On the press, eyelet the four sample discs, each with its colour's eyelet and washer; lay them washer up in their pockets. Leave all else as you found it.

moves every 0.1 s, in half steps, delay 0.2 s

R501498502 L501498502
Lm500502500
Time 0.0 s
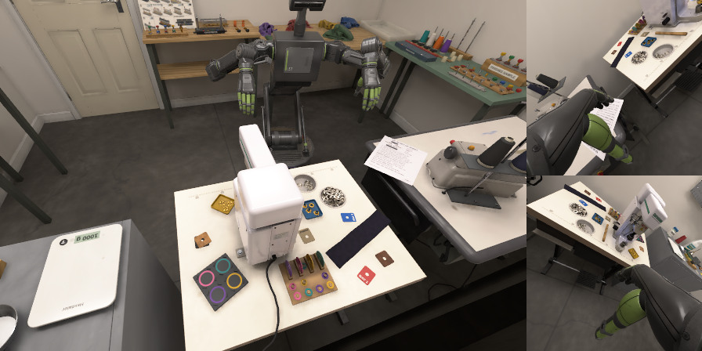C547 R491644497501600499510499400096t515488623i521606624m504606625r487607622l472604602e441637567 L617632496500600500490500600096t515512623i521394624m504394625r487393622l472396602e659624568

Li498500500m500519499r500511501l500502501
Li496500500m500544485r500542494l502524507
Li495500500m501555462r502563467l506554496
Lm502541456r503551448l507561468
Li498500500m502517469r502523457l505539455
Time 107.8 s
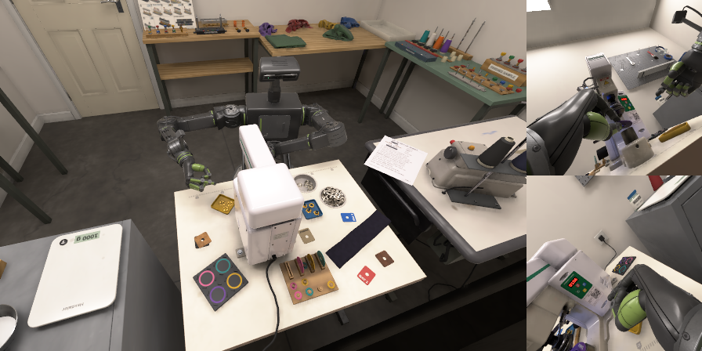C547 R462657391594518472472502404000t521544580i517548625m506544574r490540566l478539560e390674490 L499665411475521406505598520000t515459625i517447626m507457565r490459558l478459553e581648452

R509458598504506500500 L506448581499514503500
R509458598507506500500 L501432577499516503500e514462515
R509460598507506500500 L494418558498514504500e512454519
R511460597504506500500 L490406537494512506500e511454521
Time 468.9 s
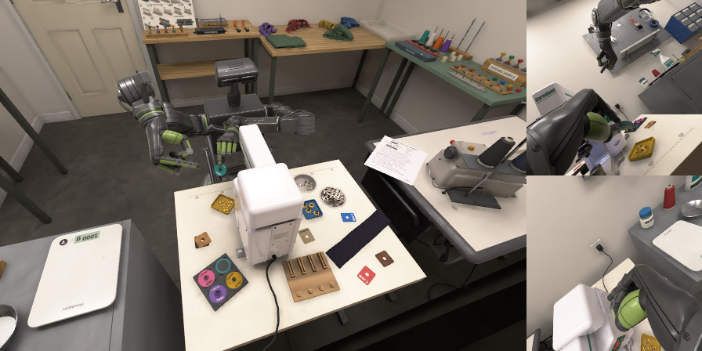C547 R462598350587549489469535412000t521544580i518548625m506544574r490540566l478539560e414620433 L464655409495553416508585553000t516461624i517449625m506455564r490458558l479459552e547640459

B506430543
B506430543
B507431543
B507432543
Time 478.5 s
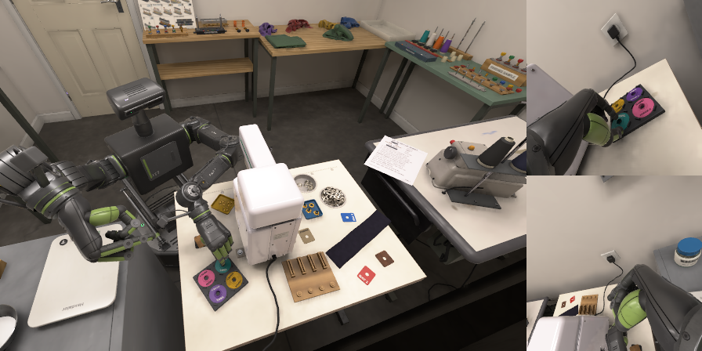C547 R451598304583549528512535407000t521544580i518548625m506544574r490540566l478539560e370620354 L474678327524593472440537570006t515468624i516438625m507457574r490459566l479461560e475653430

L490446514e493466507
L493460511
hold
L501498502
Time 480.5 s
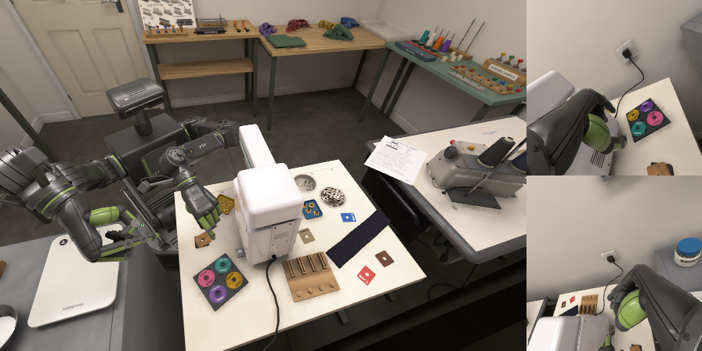C547 R451598304583549528512535407000t521544580i518548625m506544574r490540566l478539560e370620354 L466651337524593471440537570032t515486624i515421626m507457574r490459566l479461560e471639435

hold
hold
hold
hold
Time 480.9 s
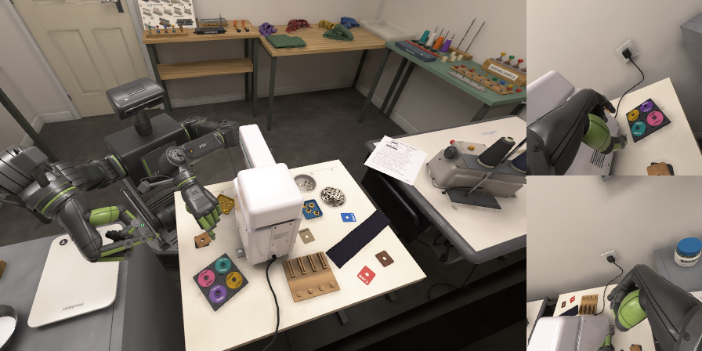C547 R451598304583549528512535407000t521544580i518548625m506544574r490540566l478539560e370620354 L466651337524593471440537570032t515486624i515421626m507457574r490459566l479461560e471639435

hold
hold
hold
hold
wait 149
done
